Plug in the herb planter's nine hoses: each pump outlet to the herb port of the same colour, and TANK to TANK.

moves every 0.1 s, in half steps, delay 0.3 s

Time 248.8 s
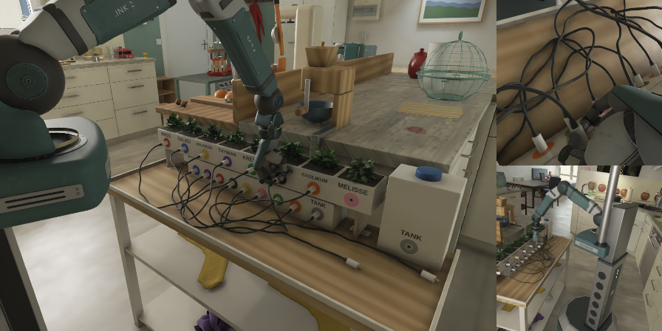C523 R522601458560578483428562530000t525538604i519559607m506545563e471475422

R497500497t500499500i500501500
R495500495t500496501i500502500
Rt501495501i500504499
Rt497492501i500505499m500499505
R498500499t494492501i499505499m500498507
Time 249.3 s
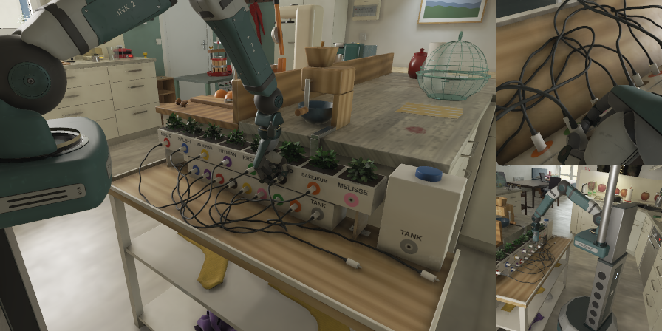C523 R522601458561578484428563531002t525536604i518561609m506545563e471474422

R495500497507502494500t493495501i499502500m500498507
R494498493514502488500t496499501m500500506
R494498493515504484500t498500501m500500505
R492500494517504485500
R492500494517504485500t499500500
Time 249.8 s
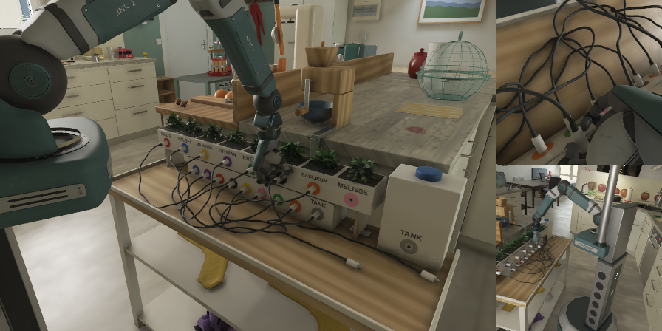C523 R521601457563576485430564533012t519527606i517566607m506543570e470472421

R492498494515504486500
R495498495510502491500
R498500499
hold
hold
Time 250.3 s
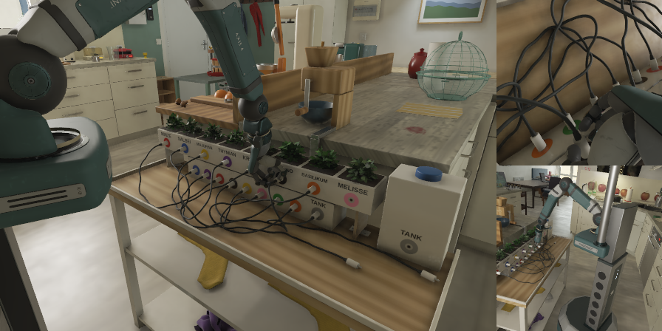C523 R519601456572569493441567545012t518528606i517566608m506543574e468468419

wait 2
R496498499
R480484493500498500500
R466468486502500500500
R481452472506514500500
R510448458512534499500
